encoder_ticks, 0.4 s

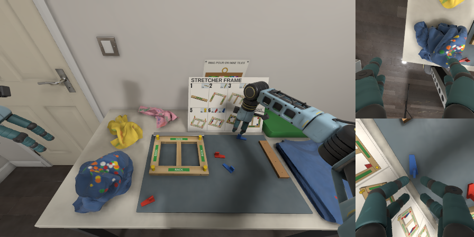R joints 77 54 -78 70 83 -89 -129, 553 -388 873, 0 1 -100, -81 59 0, 18, tips 19 -17 131, 19 17 131, -19 18 131, -19 -18 131. L joints 118 77 -91 107 -76 113 -58, 399 372 1083, 0 0 -100, 0 -100 0, 112, tips 19 66 131, 19 -66 131, -19 -66 131, -19 66 131. Torso joints 649. Base. Camera 137 -12 1357, 74 -11 -66, -14 -99 0
2927,2666,1162,2849,2988,1039,583,18,19,-17,131,19,17,131,-19,18,131,-19,-18,131,3388,2927,1015,3264,1186,3335,1394,112,19,66,131,19,-66,131,-19,-66,131,-19,66,131,649,0,0,2048

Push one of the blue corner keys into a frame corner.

2923,2665,1161,2844,2983,1045,577,18,19,-17,131,19,17,131,-19,18,130,-19,-18,131,3387,2927,1015,3263,1186,3335,1394,112,19,66,131,19,-66,131,-19,-66,131,-19,66,131,649,0,0,2048
